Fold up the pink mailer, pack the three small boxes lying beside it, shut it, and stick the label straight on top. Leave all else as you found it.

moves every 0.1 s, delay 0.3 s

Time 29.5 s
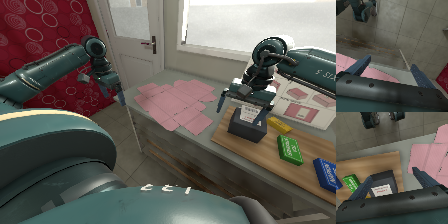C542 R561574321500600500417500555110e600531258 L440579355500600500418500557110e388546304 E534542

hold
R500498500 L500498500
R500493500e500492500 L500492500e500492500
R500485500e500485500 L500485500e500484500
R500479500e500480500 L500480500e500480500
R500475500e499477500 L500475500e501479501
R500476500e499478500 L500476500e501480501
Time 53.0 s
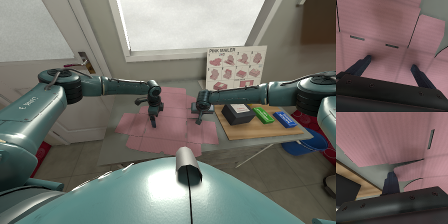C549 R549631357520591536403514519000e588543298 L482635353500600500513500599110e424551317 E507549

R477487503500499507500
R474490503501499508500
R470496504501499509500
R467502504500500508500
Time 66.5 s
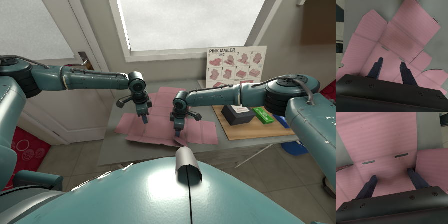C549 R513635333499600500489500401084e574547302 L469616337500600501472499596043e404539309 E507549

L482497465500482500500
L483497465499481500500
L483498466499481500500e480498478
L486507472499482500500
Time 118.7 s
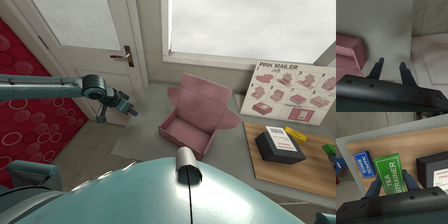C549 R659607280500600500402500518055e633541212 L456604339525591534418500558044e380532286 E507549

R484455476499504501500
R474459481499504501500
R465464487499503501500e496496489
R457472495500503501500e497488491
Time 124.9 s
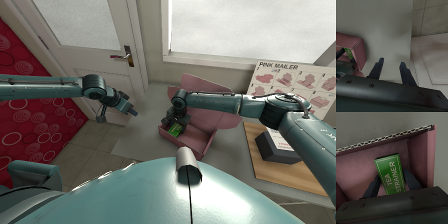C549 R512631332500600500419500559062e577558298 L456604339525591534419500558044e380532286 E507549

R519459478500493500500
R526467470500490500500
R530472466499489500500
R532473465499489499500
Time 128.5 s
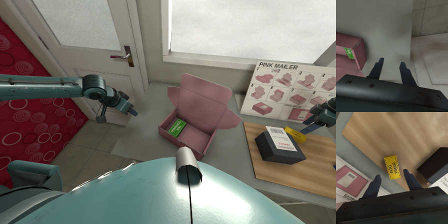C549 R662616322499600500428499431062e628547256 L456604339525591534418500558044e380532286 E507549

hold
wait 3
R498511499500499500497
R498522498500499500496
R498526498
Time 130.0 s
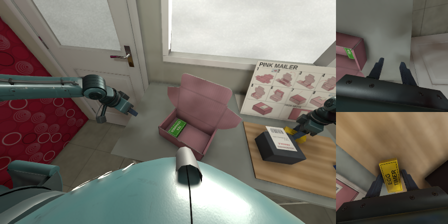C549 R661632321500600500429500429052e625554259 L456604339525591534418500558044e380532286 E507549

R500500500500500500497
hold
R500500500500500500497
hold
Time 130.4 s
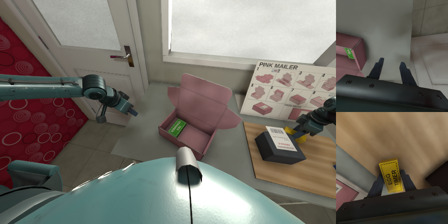C549 R661632321500600500429500429046e625554259 L456604339525591534418500558044e380532286 E507549

hold
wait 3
R500485500
R500471497500501500500
R500463485500504500500
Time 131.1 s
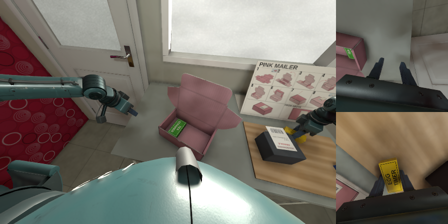C549 R661632321500600500429500429040e625554259 L456604339525591534418500558044e380532286 E507549

R499462471500507500500e517477457
R498464461500510500500
R493469456500511500500
R484473457500513501500
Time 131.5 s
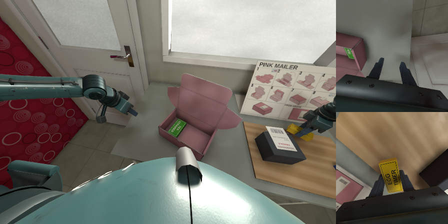C549 R661621318500600500427500431040e629549252 L456604339525591534419500558044e380532286 E507549

R473476462500514501500
R461481472500514501500
R452488481499514501500
R447494491499513501500
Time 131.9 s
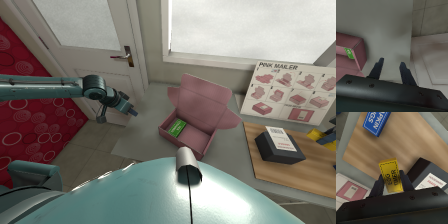C549 R657607300500600500417501445040e634541229 L456605339525591534419500558044e380532286 E507549

R445498497499512501500
R444500500500512501500
R444501501500511501500
R444501501500511501500
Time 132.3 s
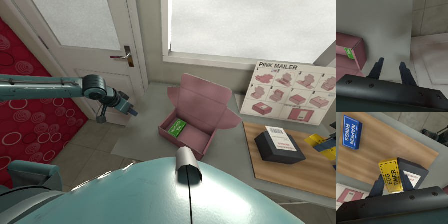C549 R638601292500600500407501463040e634539216 L456605339525591534418500558044e380532286 E507549

R444501501500511501500
R444500501500511501500
R444500501499511501500
R445500501499511501500e499503536
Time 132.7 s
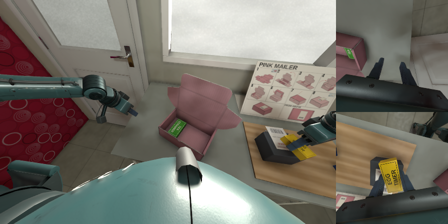C549 R613601292500600500402501480040e634539219 L456605339525591534418500558044e380532286 E507549

R445500501500511501500e496500541
R446500501500511500500e493504544
R445500500500511500500e489505549
R445500500500511501500
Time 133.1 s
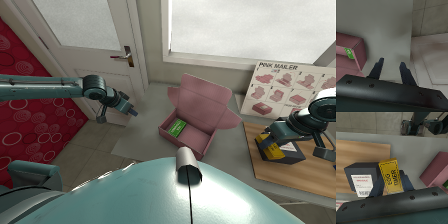C549 R589601292500600500400500496040e634542232 L456605339525591534418500558044e380532286 E507549

R445500501500511501500
R445500500500512501500
R445500502500512501500
R446502508500512501500
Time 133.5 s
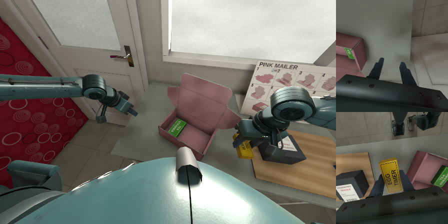C549 R565601292501600500401501512040e629543254 L456604339525591534418500558044e380532286 E507549

R449504515500513501500
R457506526500514500500e461505536
R466509538500515500500e464503528
R478511546500514501500e473505518
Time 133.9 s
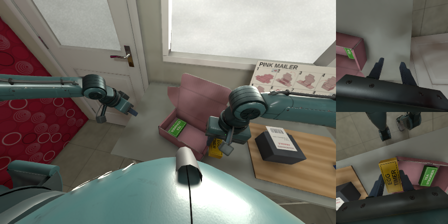C549 R540601294500600500405500530040e614546278 L456604339525591534418500558044e380532286 E507549

R490512549500512501500e481505511
R498510542501510500500
R501508531501507500500
R502505517
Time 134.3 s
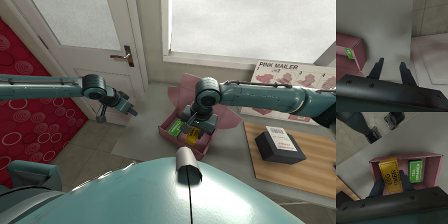C549 R525605309500600499413501549040e598549291 L456604339525591534418500558044e380532286 E507549

R502501506
hold
hold
hold
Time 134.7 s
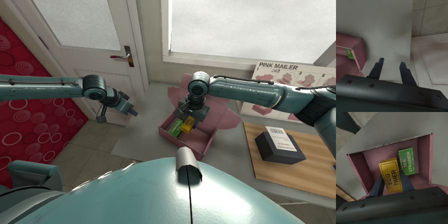C549 R524609322500600500419500558040e594550293 L456605339525591534418500558044e380532286 E507549

R500500500
R500502500
R501511502
R502523503500501500500
R501534502
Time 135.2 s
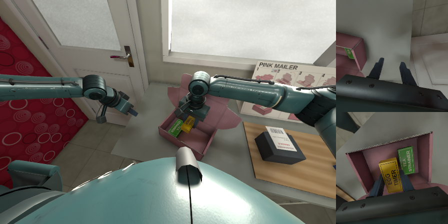C549 R524609323500600500419500558040e594550293 L456605339525591534419500558044e380532286 E507549

R500540500
R500537500
R500530500e496512499
R500522500e497506500
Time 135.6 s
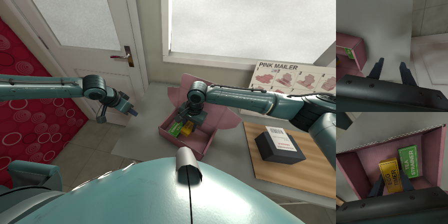C549 R525620324500600500419500559040e593555293 L456605339525591534418500558044e380532286 E507549

R500516500e498506499
R500508500
hold
hold
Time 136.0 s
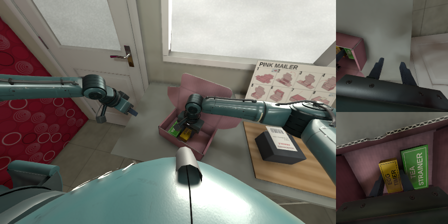C549 R525632323500600500419500559040e591561292 L456604339525591534418500558044e380532286 E507549

R500501500500500500507
hold
R500500500
hold
R500492500
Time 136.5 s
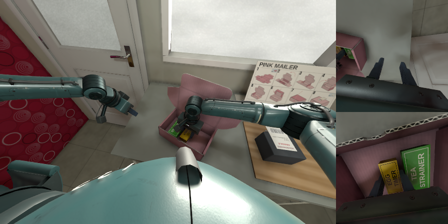C549 R525634324500600500419500559043e591562292 L456604339525591534418500558044e380532286 E507549

R500480500
R500466500
R500455501
R506454494500499500525
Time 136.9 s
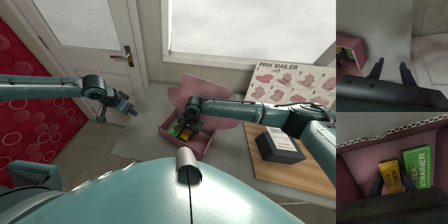C549 R525632323500600500419500559047e591561292 L456604339525591534418500558044e380532286 E507549

R516462483499498500500
R526474474499498500500e530483484
R533484468500497500500
R537490465500496500500
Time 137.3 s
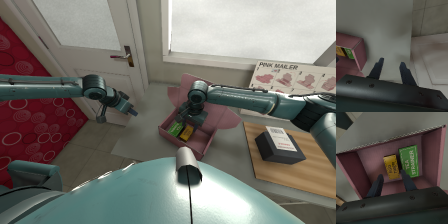C549 R526615323500600501419500558052e595554292 L456605339525591534419500558044e380532286 E507549

R539493466499496500500
R542494469499497500500
R544494471499496500500
R545495473500496499500
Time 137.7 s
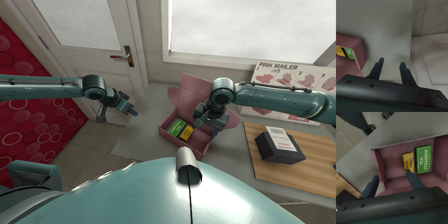C549 R539606309500600501416499555072e610548282 L456605339525591534419500558044e380532286 E507549

R546497476500497499500
R547498478499497500500
R548499480499496500500
R549500482500496499500
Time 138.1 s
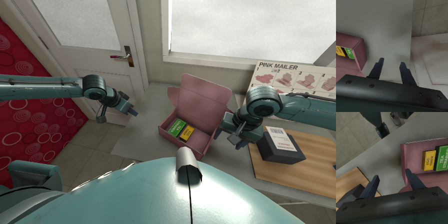C549 R558603296500600501413499550072e625546261 L456605339525591534419500558044e380532286 E507549

R550500484500496499500
R550499484500497500500
R550500484500497500500
R550500484499496499500
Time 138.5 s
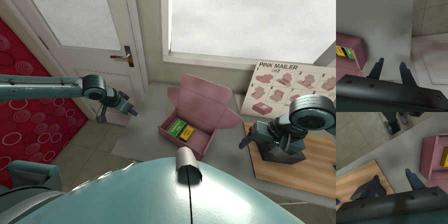C549 R580603287500600500411500545072e634542235 L456605339525591534419500558044e380532286 E507549

R550500485500496499500e493496462
R550500484500496499500e492499465
R550500483500496500500
R550501485500496500500
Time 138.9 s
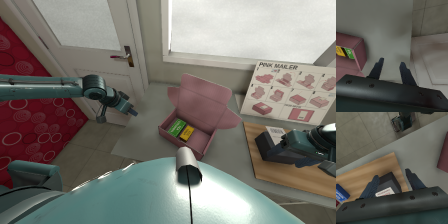C549 R602603280499600500408500540072e633538212 L456605339525591534419500558044e380532286 E507549

R550502486500496499500
R551503489500497499500
R551505491500497499500e499503496
R551507494500496499500
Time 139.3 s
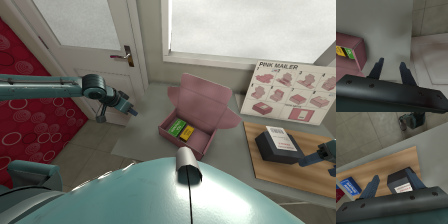C549 R624603273499600500406499535072e629536198 L456604339525591534419500558044e380532286 E507549

R551509496499496499500
R551511499499496500500
R550513503500496500500
R549515505500496499500
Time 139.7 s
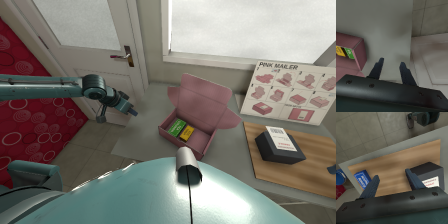C549 R647605269500600501405499530072e628537196 L456604339525591534419500558044e380532286 E507549

R548516507500496499500
R542514508500497499500
R532512507500498499500
R519508504500498499500
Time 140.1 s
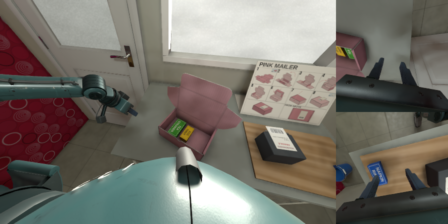C549 R669610269499600500403499524072e632538206 L456604339525591534419500558044e380532286 E507549

R508503503
hold
hold
hold
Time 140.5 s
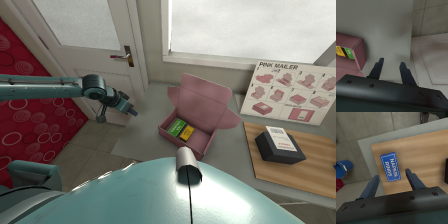C549 R683616271499600500402499521072e634540218 L456604339525591534418500558044e380532286 E507549

hold
R499512499500500500497
R498523498500500500496
R499527499
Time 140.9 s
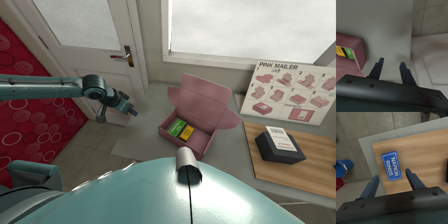C549 R684616272500600500402500520072e634541219 L456604339525591534418500558044e380532286 E507549

R499526500500499500497
R499524500
R500520500500500500497
R500511500
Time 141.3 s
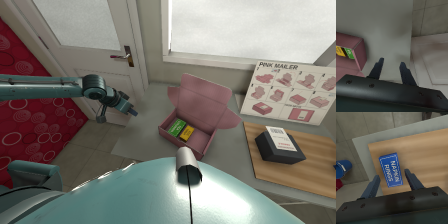C549 R683625271500600500402500520065e634542221 L456604339525591534419500558044e380532286 E507549

R500503500500500500497
hold
R500500500500500500497
hold
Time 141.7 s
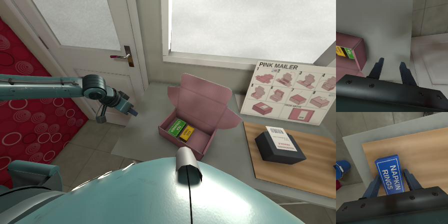C549 R683632271500600500402500520059e634544224 L456604339525591534419500558044e380532286 E507549

R500500500500500500497
hold
R500500500500500500497
hold
